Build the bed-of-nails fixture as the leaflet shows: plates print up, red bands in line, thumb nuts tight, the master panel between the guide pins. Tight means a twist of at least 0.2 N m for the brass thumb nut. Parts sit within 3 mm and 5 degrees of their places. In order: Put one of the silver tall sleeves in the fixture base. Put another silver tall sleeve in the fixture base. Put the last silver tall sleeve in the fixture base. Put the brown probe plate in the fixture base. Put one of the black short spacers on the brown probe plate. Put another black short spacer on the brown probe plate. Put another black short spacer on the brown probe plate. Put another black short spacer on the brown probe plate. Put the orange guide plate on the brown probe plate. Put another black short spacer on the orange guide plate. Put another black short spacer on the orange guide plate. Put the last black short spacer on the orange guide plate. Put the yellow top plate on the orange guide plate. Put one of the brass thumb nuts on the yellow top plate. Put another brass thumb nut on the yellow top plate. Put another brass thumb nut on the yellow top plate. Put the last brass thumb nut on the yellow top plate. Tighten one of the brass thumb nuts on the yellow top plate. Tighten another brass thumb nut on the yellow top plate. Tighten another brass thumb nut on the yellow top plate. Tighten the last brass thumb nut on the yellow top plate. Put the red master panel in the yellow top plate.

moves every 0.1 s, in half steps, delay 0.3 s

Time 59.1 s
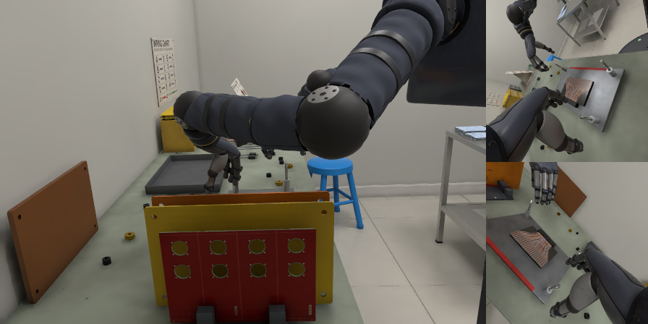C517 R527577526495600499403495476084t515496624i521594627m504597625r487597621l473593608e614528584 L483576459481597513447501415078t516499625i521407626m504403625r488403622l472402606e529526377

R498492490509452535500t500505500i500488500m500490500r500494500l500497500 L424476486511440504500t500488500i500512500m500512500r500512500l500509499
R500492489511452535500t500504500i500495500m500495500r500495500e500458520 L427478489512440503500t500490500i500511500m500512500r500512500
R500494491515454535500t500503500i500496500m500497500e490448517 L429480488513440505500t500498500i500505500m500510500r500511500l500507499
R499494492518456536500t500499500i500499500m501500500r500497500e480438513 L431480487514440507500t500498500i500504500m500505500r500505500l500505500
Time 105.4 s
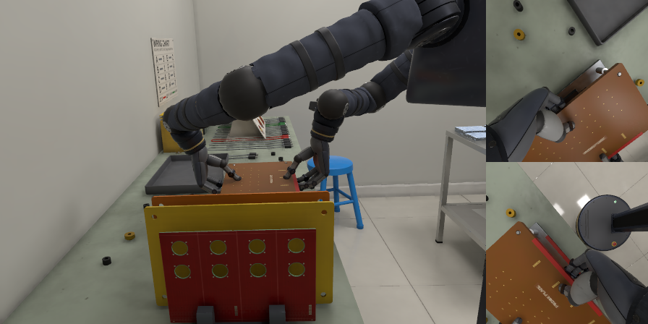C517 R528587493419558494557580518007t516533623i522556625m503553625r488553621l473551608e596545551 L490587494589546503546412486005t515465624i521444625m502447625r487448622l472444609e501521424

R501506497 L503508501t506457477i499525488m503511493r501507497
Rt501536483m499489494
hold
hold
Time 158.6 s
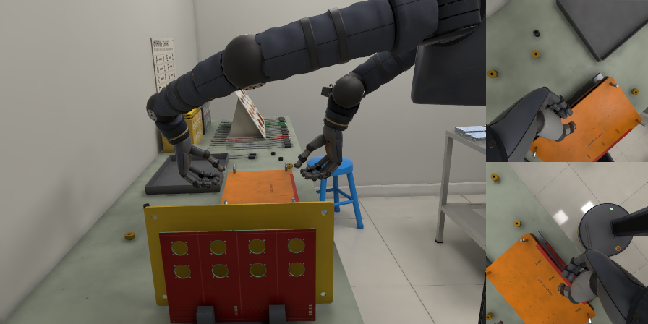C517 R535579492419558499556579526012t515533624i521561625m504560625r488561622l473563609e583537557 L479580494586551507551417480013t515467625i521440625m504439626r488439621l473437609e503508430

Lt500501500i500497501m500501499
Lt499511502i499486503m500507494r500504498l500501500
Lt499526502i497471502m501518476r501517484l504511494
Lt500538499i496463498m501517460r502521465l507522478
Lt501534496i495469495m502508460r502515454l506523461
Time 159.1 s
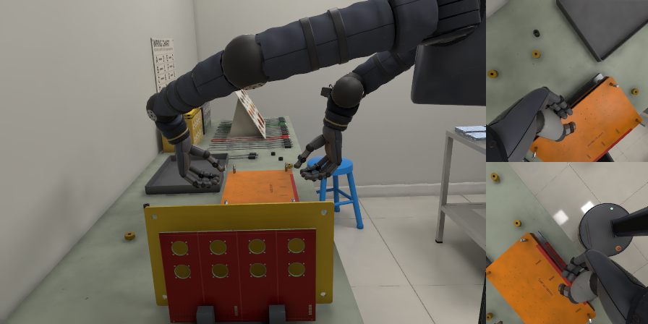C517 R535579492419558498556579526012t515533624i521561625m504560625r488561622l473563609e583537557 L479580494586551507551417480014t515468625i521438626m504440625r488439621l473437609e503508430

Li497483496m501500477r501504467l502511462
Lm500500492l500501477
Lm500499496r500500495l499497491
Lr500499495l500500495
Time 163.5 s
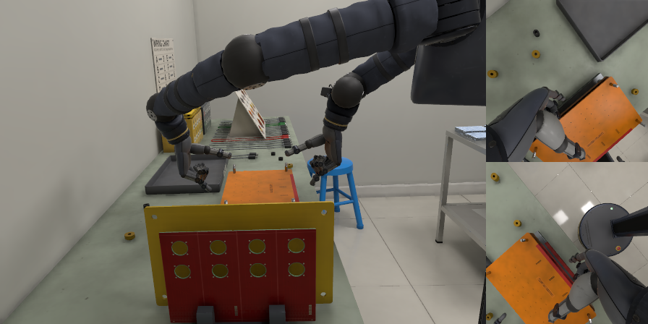C517 R535579492419558499556579526072t516487623i515606624m506544574r490540566l479539560e583537557 L479580494586551507551417480071t515512623i516395624m506456575r490460566l478461559e503508430

R470494566457536486500t500510500i500488500 L422492452495498537500t500489500i500511500
R473498562456538485500t499514500i499487500 L421496450495498542500t500488500i500510500
R474498555458538484500t500514500i500488500 L422498447494498544500t500488500i500510500e499470459
R475498553460540485500t500511500i500490500 L422496447493496549500t500490500i500511500
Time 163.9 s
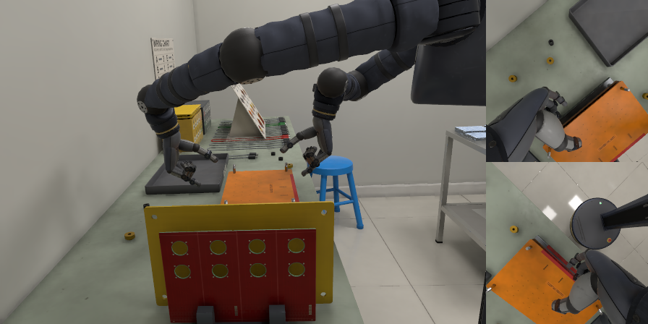C517 R531576501423563499563577504047t516504624i515588625m506544574r490540566l479539560e588537565 L469577488579561506561423481046t515495625i515413626m506456575r490460566l478461559e502505428

R475500553460542485500t500508500i500495500 L422498447494496551500t500492500i500506500
R476502550461542487500t500502500i500497500 L423500449493496549500t500498500i500505500
R477500547463544486500t500499500i500499500 L423500451495496548500i500503499
R477500547465546485500t500503499i500494499l500500499 L423502451494498546500t500496499i500507499m500500499r500500499
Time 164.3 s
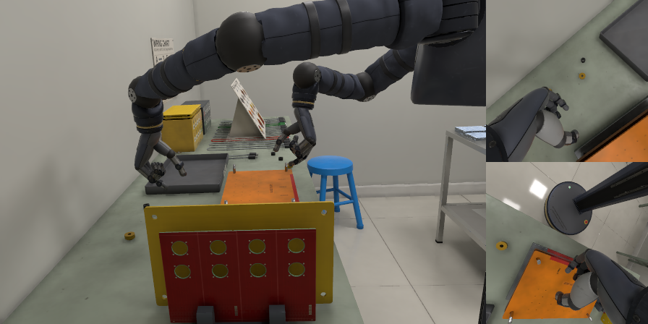C517 R525576514431572499566564460025t515519625i515573625m506544574r490540566l479539560e597539573 L451577477554584504584447486026t515482625i515425626m506456575r490460566l478461559e501499419

R478500545465546485500t500501500i500499500l501500500 L424504448495498542500t500498500i499500500m500500499r500500501e501500487
R478500545466546487500t500507499i500495499m500500499r500500499l500500499 L428504451498496534500m500501500r500500501e500502496
R478502545467548486500t500500501i500502500m499500500r500500501l501500500 L444502464498496525500m500500501r500500501
R480500544469548485500t500499500r500500501 L464502479498498516500i500499500
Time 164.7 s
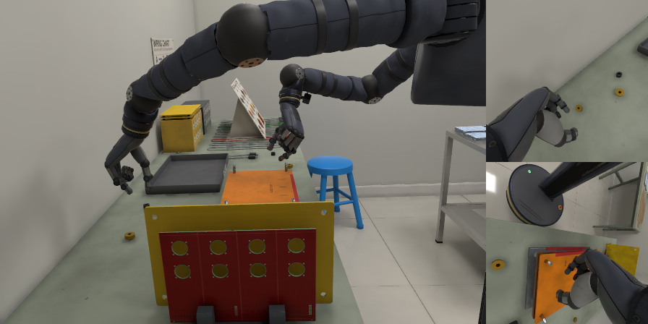C517 R521576525439579500552540424020t515521624i515570625m506544574r490540566l479539560e603542575 L432578466521598501597480490020t515478625i516431625m506456574r490460566l478461559e502498411

R480500544471550484500t500498500i500503501m500500501 L484502489r500500499
R480500544474550485500
R479500542475552487500 L499500498
R479500542476552485500
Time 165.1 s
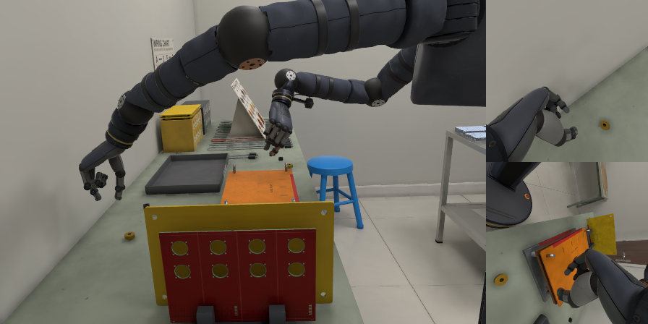C517 R516577535448586499523513404017t515524625i515569625m506544574r490540566l479539559e607544575 L419578458501600500600499492019t515477625i515430626m506457574r490460567l478461559e502498411

R480500544477552484500
R480502544478554486500r500500499
R480502544481554487500
R478500545483554486500
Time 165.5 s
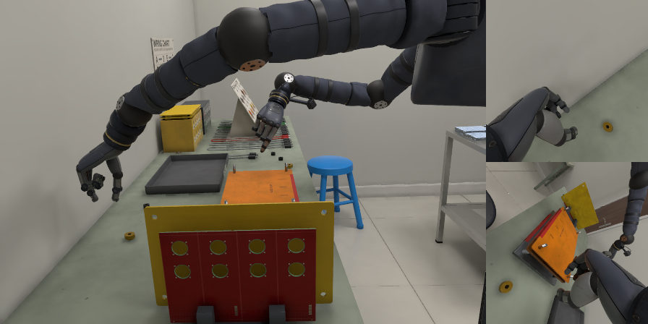C517 R512577545459591499484492402019t515524624i515571626m506544574r490540567l479539559e609546575 L418578457501600500600499492019t515477625i515430626m506456575r490460566l478461559e502499411

R478498545483556486500
R478500543485556487500
R477502546487556486500
R476500548489558485500
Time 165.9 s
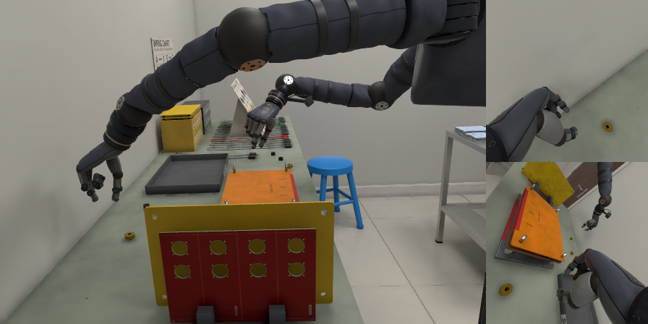C517 R508577555470595499444482419019t515524624i515571626m506544574r490540566l479539559e611547575 L418578457501600500600499492019t515477625i515430626m506456575r490460566l478461559e502499411

R476500550489558485500
R474500551492558486500e479498487
R473500553493558485500
R472500556495558485500
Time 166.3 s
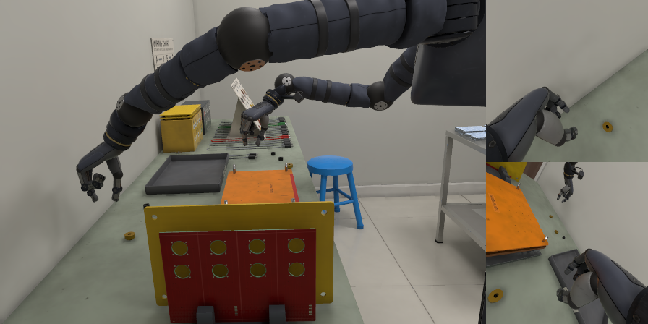C517 R503578565480598500414483453019t515524624i515571626m506544574r490540566l479539559e610547574 L418578457501600500600499492019t515477625i515430626m506456575r490460566l478461559e502499411

R471500559498556486500
R472502561499554487500
R477500552500542489500
R483500536501528493500
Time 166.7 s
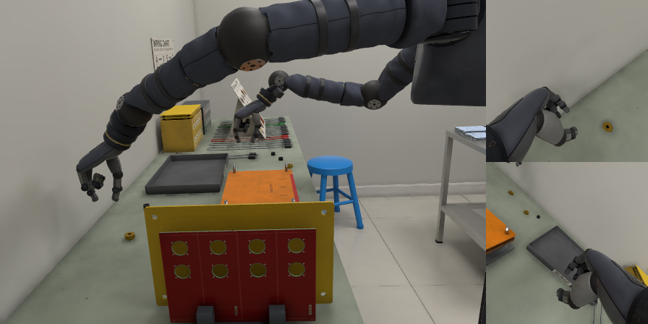C517 R498578577492600499400492495019t515524624i515571626m506544574r490540566l479539559e603545572 L418578457501600500600499492019t515477625i515430626m506456575r490460566l478461559e502499411

R490500517503514497500
hold
R500498500500500500500
hold
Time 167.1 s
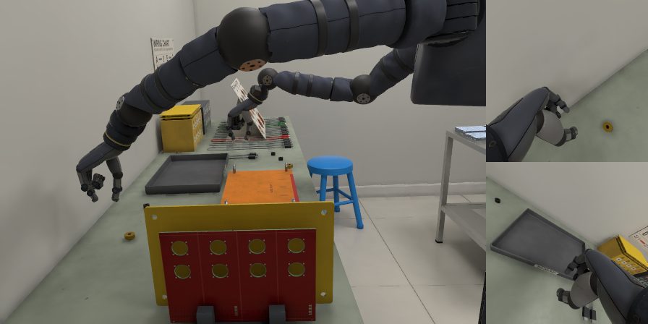C517 R493578588499600499404500527019t515524624i515571626m506544574r490540566l479539559e595540570 L418578457501600500600499492019t515477625i515430626m506456575r490460566l478461559e502499411

B500500499
B500500490
R502500499 B500500473
R503500503 L502498505 B500500456
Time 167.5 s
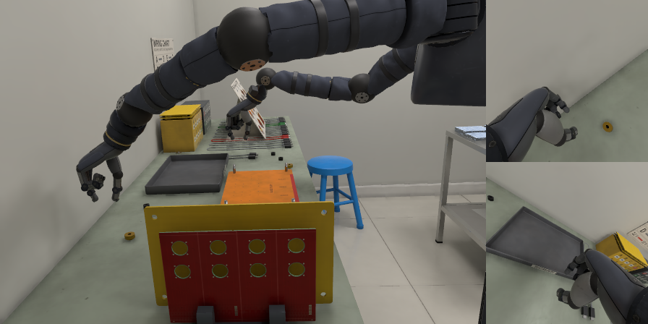C517 R493578589500600500404500529019t515524624i515571626m506544574r490540566l479539559e594540569 L418578457501600500600499492019t515477625i515430626m506456575r490460566l478461559e502499411

R506502508500502500500 L502498510 B500500444
B500500440
B500500442
B500500451
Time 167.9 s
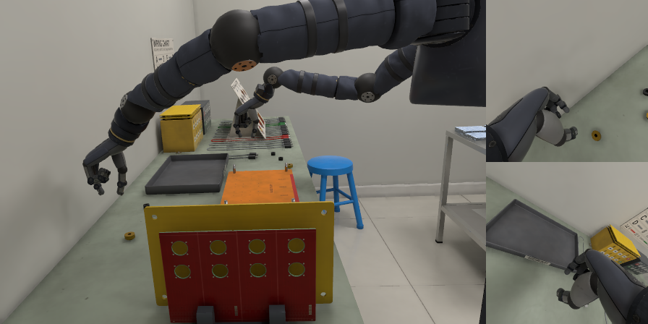C517 R502578598500600500407500536019t515524624i515571626m506544574r490540566l479539559e602540571 L418579472501600500599499484019t515477625i515430626m506456575r490460566l478461559e499499421

B500500466
R498498496 B500500484
R496498495 L498500495
hold
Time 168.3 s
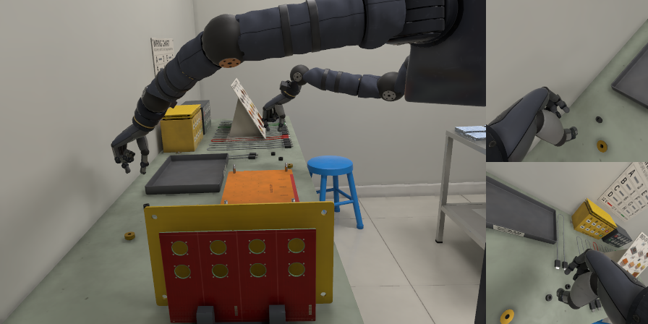C517 R528579619500600500415500552019t515524624i515571626m506544574r490540566l479539559e621540574 L423578510501600500595499468019t515477625i515430626m506456575r490460566l478461559e493499444

hold
L502498499
hold
hold
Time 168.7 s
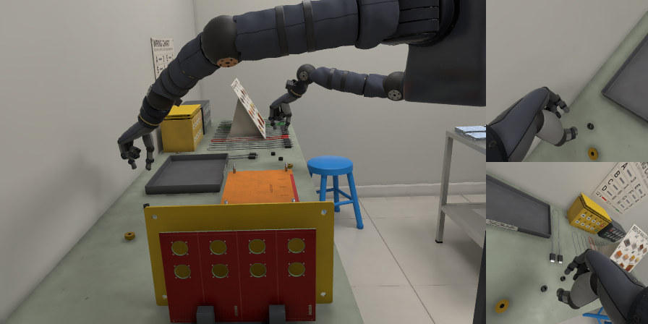C517 R532578621500600500416500555019t515524624i515571626m506544574r490540566l479539559e624540574 L424578515501600500594499465019t515477625i515430626m506456575r490460566l478461559e493499448

hold
hold
R500506500e500508500 L500506500e500508500
R500522500e500522500 L500520500e500522500
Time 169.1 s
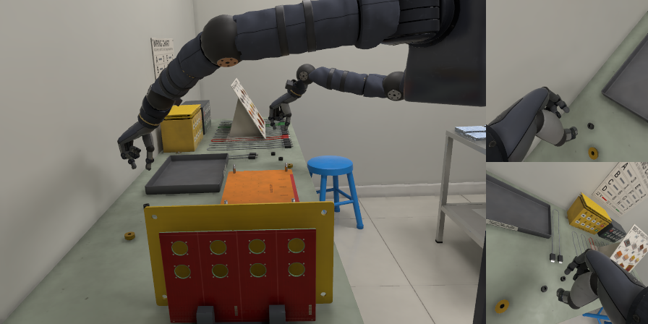C517 R532578621500600500416500555019t515524624i515571626m506544574r490540566l479539559e624540574 L424578515500600500594499465019t515477625i515430626m506456575r490460566l478461559e493499447

R500538500e500536500 L500538500e500536500
R500548500e499544498 L500550500e501546502
R500552500e501544497 L500552500e501548502
R500544500e500540500 L501544502e501542502
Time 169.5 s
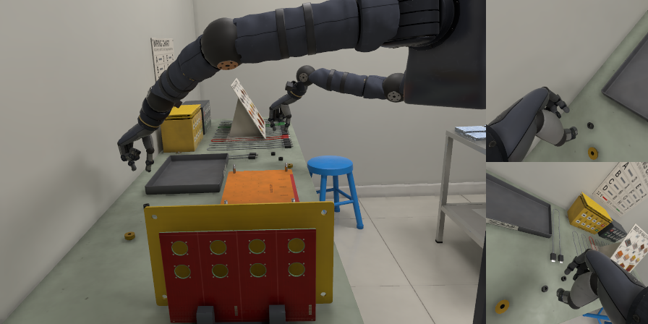C517 R532581621500600500416500555019t515524624i515571626m506544574r490540566l479539559e624542574 L424580514501600500594499465019t515477625i515430626m506456575r490460566l478461559e493501447

R502540499e500540500 L501540502e500540500
R502536499e500540500 L502536499e500538500
R500528500e499536503 L502528499e498532496
R500512500e499522503 L500512500e498518496
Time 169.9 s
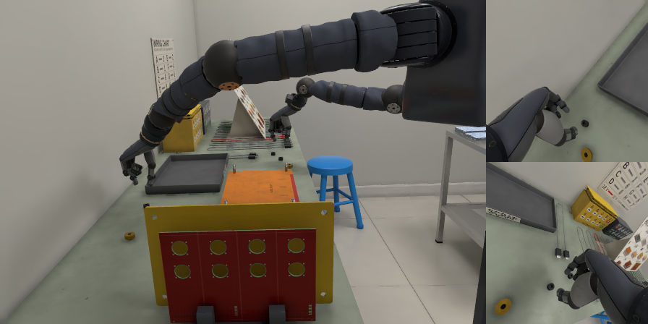C517 R531591621500600500416500554019t515524624i515571626m506544574r490540566l479539559e624551574 L424591514501600500594499465019t515477625i515430626m506456575r490460566l478461559e493511448

hold
hold
hold
R500502500
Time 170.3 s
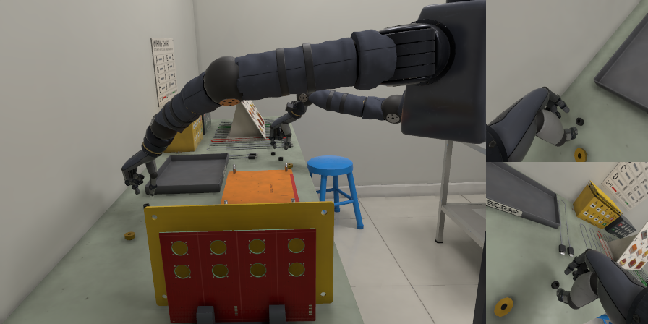C517 R532597621500600500416500555019t515524624i515571626m506544574r490540566l479539559e624559574 L424597515501600500594499465019t515477625i515430626m506456575r490460566l478461559e493518447

R498506501 L500504500
R501524502 L502524504
R501542502 L502542505501500502500
R501548502 L500548504
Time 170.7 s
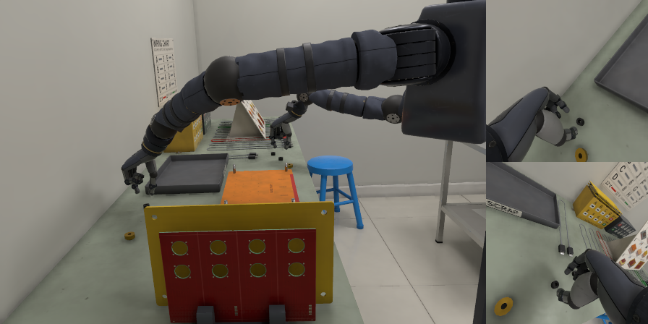C517 R532597621500600500416500555019t515524624i515571626m506544574r490540566l479539559e624559574 L424597515501600500594499465019t515477625i515430626m506456575r490460566l478461559e493518447

R500540500t500503500i500495500 L499540503t500494500i500505500
R502528499t500504500i500494500 L500526500t500493500i500506500
R502514499t500504500i500494499 L502514499t500493500i500506500
R500506500t500504500i500494499 Lt500494500i500506500
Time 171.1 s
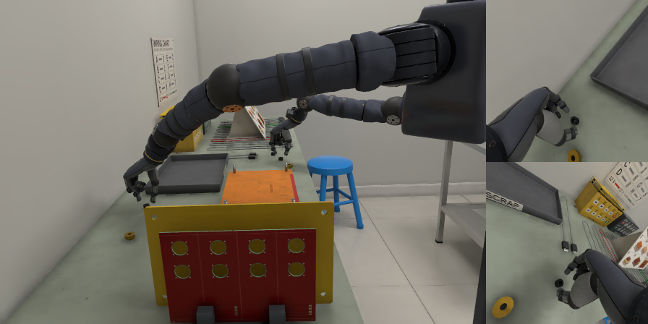C517 R532604621500600500416500555019t515524624i515571626m506544574r490540566l479539559e623560573 L424604515500600500594500465019t515477625i515430626m506456575r490460566l478461559e493522450

Rt500503500i500495500 L502504499t500494500i500506500
Rt500503500 Lt500494500i501506500
Rt500504500i501496500 Lt500497499i500503499
Ri501494500 Lt501491497i502509497m500500499r500500499
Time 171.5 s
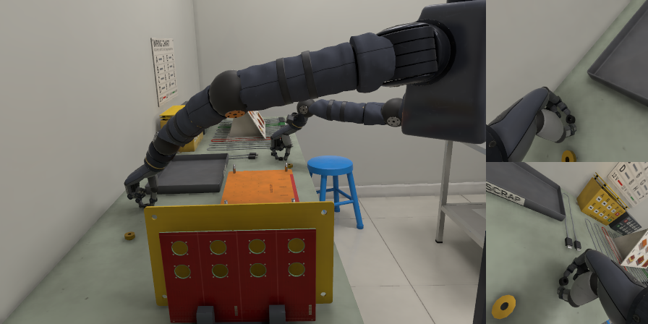C517 R532608621500600500416500554011t515528624i515564625m506544574r490540566l479539559e623561572 L424608515500600500594500465009t515470625i515436626m506456575r490460566l478461559e494525451

R501498502t500504500i501494500 L498500501t501485495i502514495m500500497r500500497l501500497
R502474499t500503499i501495498m500500499 L498476501t502480493i503517494
R503450501t500510497i501490496m500500497r500500498l500500498 L501448502m500500497r500500497
R511450500t501517494i502484493r500500497 L510446502i503517494m500500497r500500497l501500498
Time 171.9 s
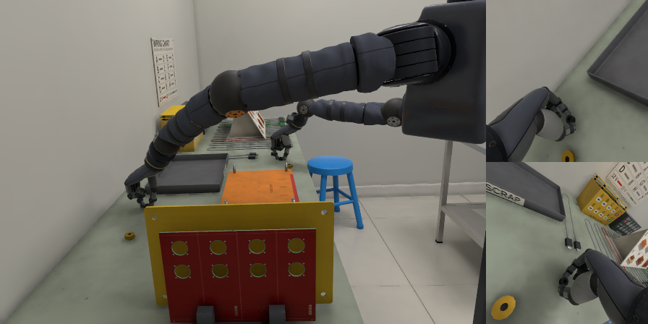C517 R532608621500600500416499554006t515531624i516561626m506544574r490540566l479539559e623561572 L424608515500600500594500465006t515468625i516440626m506456575r490460566l478461559e494525451

R524468496m500500497r500500497l500500497 L524462509m500500497l501500498e494468487
R551482492500504500500t502517494i503484494m500500497r500500497 L549470526500504500500i503518493m500500497r500500497l500500498
R577488490500510500500m500500497r500500497l501500498 L571470541m500500497r500500497l500500498
R593492487500512500500m500500497r500500497l501501498 L584470546499506498500
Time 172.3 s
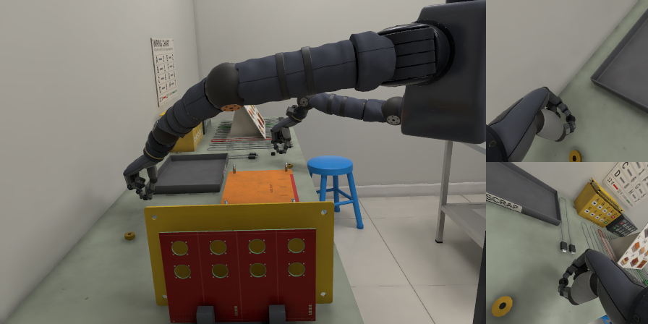C517 R533600621500600500416500555004t515532624i516559625m506544572r490540564l479539558e625560574 L425600516500600500594500465003t515466624i516440626m506456571r490460562l479461556e493520448

R596494485497512499500t501516495m500500497r500500497l500501498 L591472547499508498500m500500497r500499498l500499498e499476503
R599496486497514499500 L589474548500508500500e500480509
R597498487499514498500m500500497r500501497l500500498 L590478550500508500500m500500497r500499498e500482515
R597500487499514498500 L590480550499508498500e500486520
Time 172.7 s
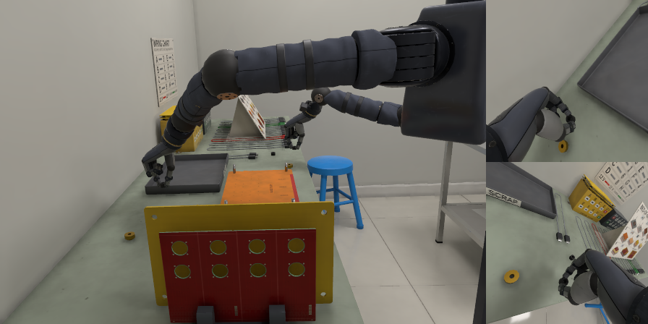C517 R548597619500600501420499560004t516533624i516559625m506544569r490540561l479540555e640566574 L439594523500600500593500462003t515466624i516440626m507456567r490460559l479461553e492514446

R597500487498514501500m500500497l500501498 L589478548499508498500t502483494m500499498r499499499l500499499e504486529
R596500485498514501500 L591478547500508500500e504488529
R588498487499512498500m500501498r499501499l500501499 L592478544500510500500e505488531
R566498490 L593482542499510498500r500498499e507488534
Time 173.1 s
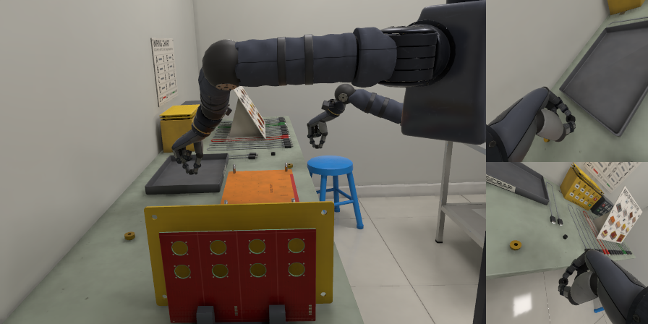C517 R569596616500600501426500568004t516533624i516559625m507544565r490541558l479540553e659571572 L459588534500600500590500457003t515466624i516440626m507456564r491459557l479460552e492510449

R541500495499504498500e542490496 L595488536499508498500e507492536
R521502497r500502499 L598494528500508500500e508498538
Re506496499 L600498523500510500500e509498535
L602504513499510498500e511504539
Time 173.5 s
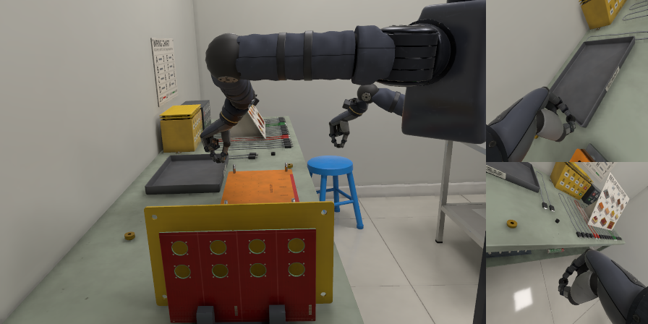C517 R588596613500600500432499573004t516533624i516559625m507545563r490541556l478541551e677570569 L480583544500600500587500450004t516466624i516440625m507455563r490458556l478459551e493507456

Re499504503 L602508507499510498500e512504536
L603512500500510500500
L602518494500508500500
L600520488500508500500
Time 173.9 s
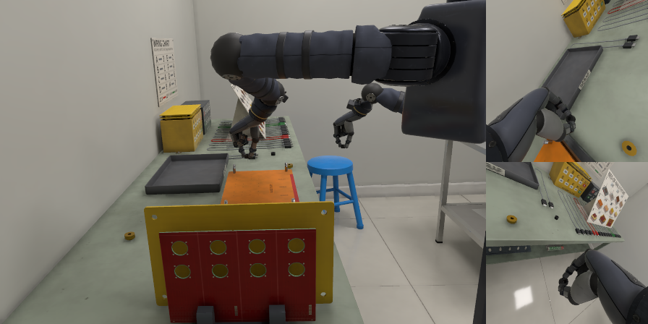C517 R590596612500600500433500574004t516533624i516559625m507545563r490543556l478541551e680569568 L502583549500600500583500445004t516466624i516440625m507455563r490457556l478459551e495507464

L599526482500508500500e520520544
L598528480499508498500e523520547
L598528478499508498500e526524548
L598528478500506500500
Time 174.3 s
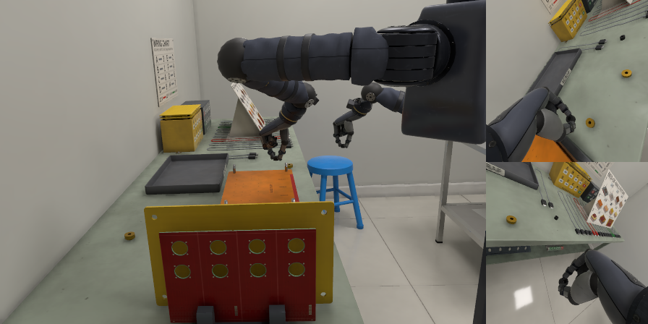C517 R590596613500600500433500574004t516533624i516559625m507545563r490543556l478541551e680569568 L524587548499600500579501439004t516466624i516440625m507455563r490457556l478459551e498510472

L591526479500506500500
L570520484
L543514489499502498500
L522506495
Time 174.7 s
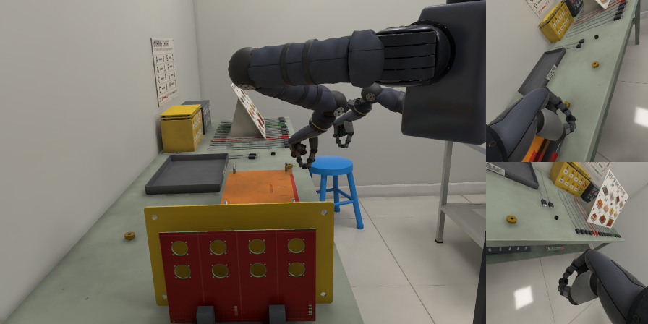C517 R590596612500600500433500574004t516533624i516559625m507545563r490543556l478541551e680569569 L546593543500600500576500435004t516466624i516440625m507455563r490457556l478459551e504515482

hold
hold
hold
hold
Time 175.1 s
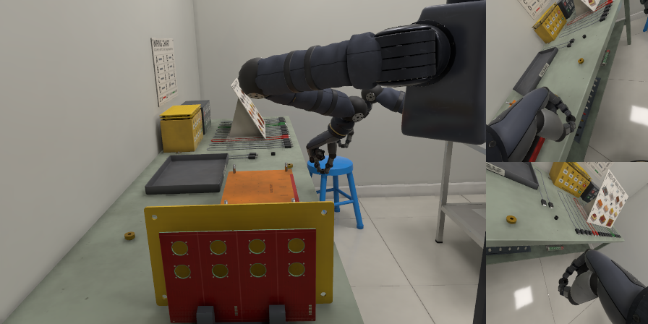C517 R590596612500600500433500574004t516533624i516559625m507545563r490543556l478541551e680569569 L557596540500600500575500434004t516466624i516440625m507455563r490457556l478459551e509521488

hold
L497500499
hold
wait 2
R500496500 L500496500e502488504
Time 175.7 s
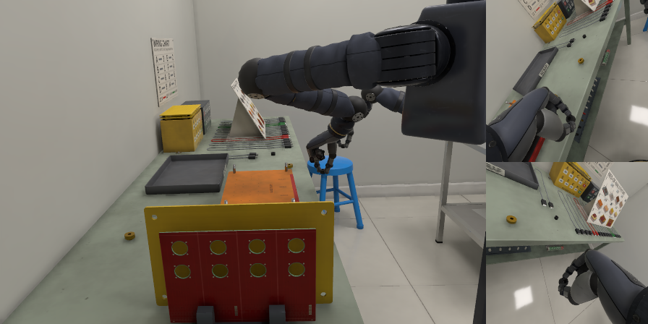C517 R590596612500600500433500574004t516533624i516559625m507545563r490543556l478541551e680569569 L557596540500600500575500434004t516466624i516440625m507455563r490457556l478459551e508521488

R500482500e502482499 L500482500e502476504
R500466500t502517494e502466499 L500466500e501466502
R500454500e500458500 L500454500e500458500
R500448500e499456503 L500448500e500452500
R499450498e501458502 L500450500e500454500
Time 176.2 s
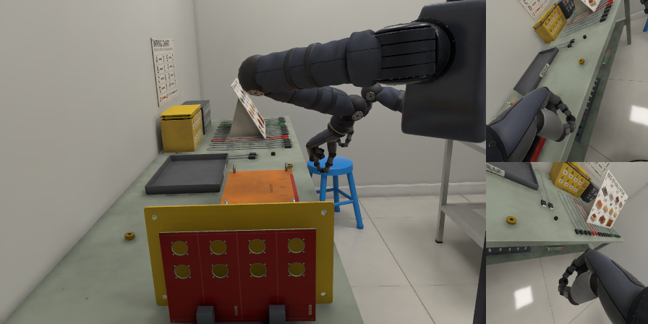C517 R590594613500600500433500574004t516533624i516559625m507545563r490543556l478541551e680568569 L557594540500600500575500434004t516466624i516440625m507455563r490457556l478459551e509518488

R500456500e503458501 L500458500e500460500
R500462500e502460499 L500462500e500462500
R500470500e503462497 L499470498e503466501
R499484498e502476495 L499484498e503478501
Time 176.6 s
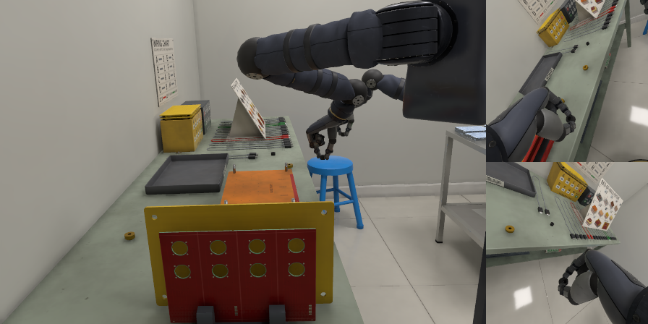C517 R590583612500600500433500574004t516533624i516559625m507545563r490543556l478541551e679558569 L557583540500600500575500433004t516466624i516440625m507455563r490457556l478459551e508508488

hold
R500502500
hold
hold
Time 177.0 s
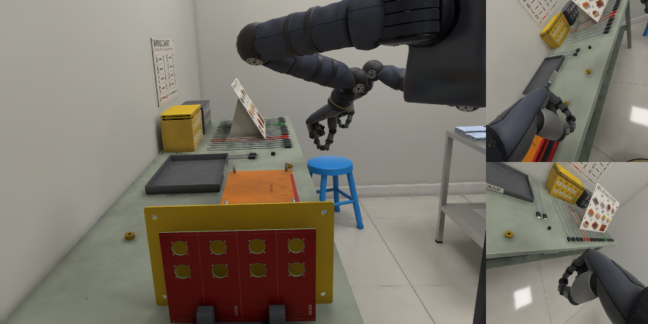C517 R590577612500600500433500574004t516533624i516559625m507545563r490543556l478541551e680550569 L557577540500600500575500434004t516466624i516440625m507455563r490457556l478459551e509501488

hold
B500500504
L500500500 B500500512
B500500523
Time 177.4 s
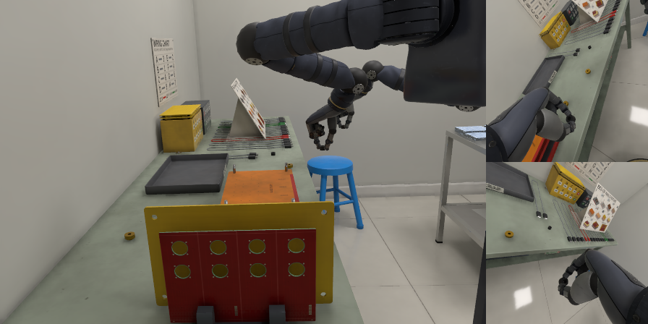C517 R590577613500600500433500574004t516533624i516559625m507545563r490543556l478541551e680551568 L557577540500600500575500434004t516466624i516440625m507455563r490457556l478459551e509501488

B500500534
R497498497 B500500544
L498500496 B500500552
B500500559
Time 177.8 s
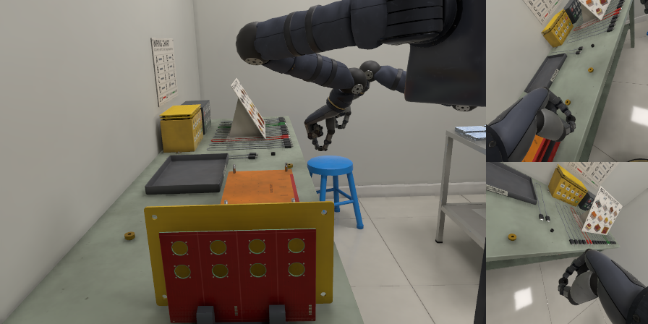C517 R585577611500600500430500572004t516533624i516559625m507545563r490543556l478541551e676550570 L554577538500600500577500436004t516466624i516440625m507455563r490457556l478459551e508501484

B500500565
R499500498 B500500571
B500500575
R499500498500498500500 B500500577
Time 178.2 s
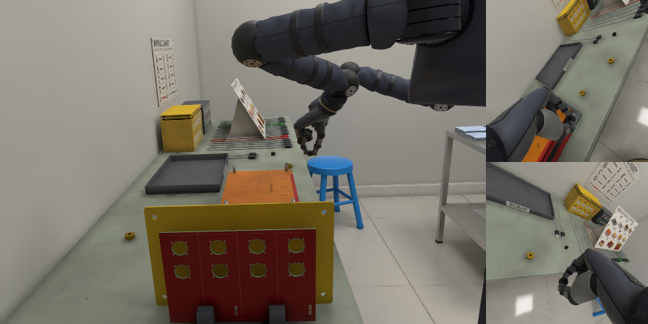C517 R563577603500600500420500560004t516533624i516559625m507545563r490543556l478541551e659551576 L544577525500600500586500449004t516466624i516440625m507455563r490457556l478459551e506501465

L499498498 B500500578
R500498500 B500500578
B500500577
B500500574
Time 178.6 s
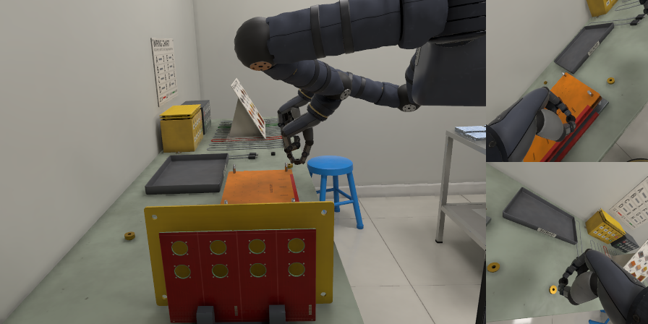C517 R533577584500600500408500540004t516533624i516559625m507545563r490543556l478541551e633551581 L532577505500600500595500470004t516466624i516440625m507455563r490457556l478459551e509501438

B500500569
B500500563
L501500502 B500500556
B500500549
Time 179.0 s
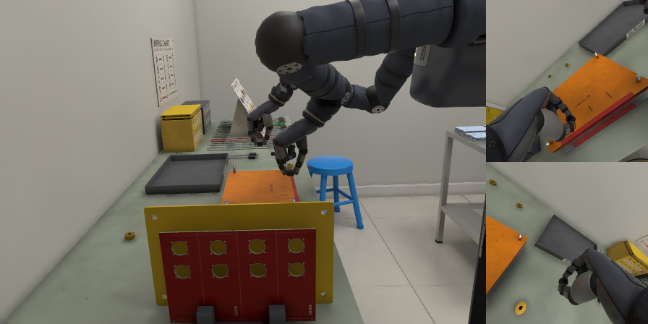C517 R508577559500600500401500517004t516533624i516559625m507545563r490543556l478541551e605550579 L525577481500600500600500493004t516466624i516440625m507455563r490457556l478459551e519501411

R501500502 B500500540
B500500530
R502500504 L501500502 B500500519
R502500504498502501500 L501500502498500501500 B500500509
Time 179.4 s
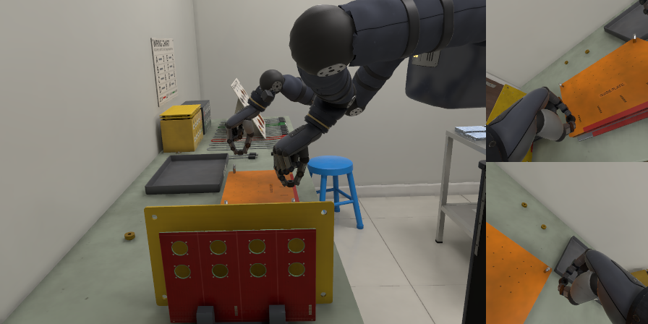C517 R493577536500600500400500499004t516533624i516559625m507545563r490543556l478541551e586550573 L524577463500600500599500510004t516466624i516440625m507455563r490457556l478459551e530501392

R502500504
hold
hold
L500500500
